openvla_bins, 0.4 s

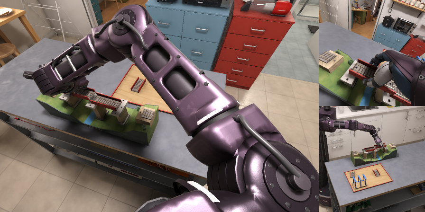R -327 -66 596, -38 45 81, 32 -76 57, 39, tips 12 13 104, 20 65 105, 5 65 105, -9 36 47, -18 35 42. Base. Head -37 53. Camera 599, 0 -61 -80

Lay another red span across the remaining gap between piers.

129 133 134 128 128 128 76 128 128 128 128 128 128 128 128 128 128 128 128 128 128 128 128 128 128 128 128
